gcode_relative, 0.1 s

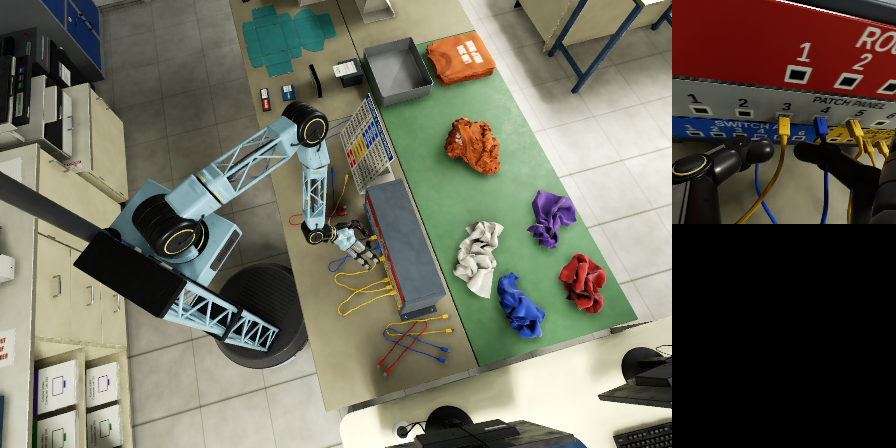R 478 -437 110, 45 -67 -59, -76 -64 14, 20, tips 0 -23 158, 30 125 157, 0 21 160, -30 124 158. Camera -26 -639 1659, 30 22 -93, 48 -88 -5

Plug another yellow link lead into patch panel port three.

G91 G1 X0.0 Y0.0 Z0.0 A0.0 B0.0 C0.0 S16.4
M100 (thumb) 0.0 3.6 0.2
M100 (middle) 0.0 -3.6 -0.3
M100 (ring) 0.0 -1.3 1.2
